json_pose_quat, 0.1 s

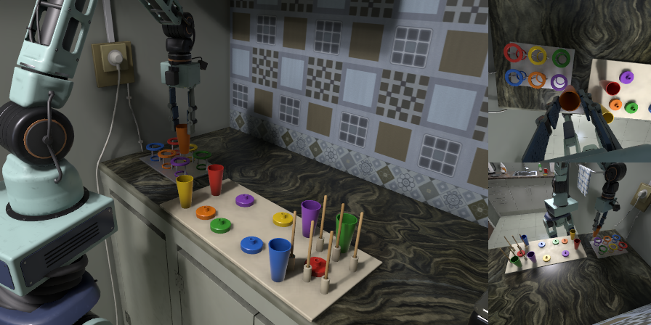R 493 8 188, -1 0 -100, 0 -100 0, 43. Base. Camera -378 -642 560, 81 41 -42, 46 -89 2
{"arm": {"position": [0.493, 0.008, 0.188], "rotation": [0.002, 1.000, 0.002, -0.005], "gripper": 0.043}, "base": [0.000, 0.000, 0.000]}

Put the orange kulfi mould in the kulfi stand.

{"arm": {"position": [0.515, 0.057, 0.180], "rotation": [0.000, 1.000, 0.002, -0.003], "gripper": 0.040}}
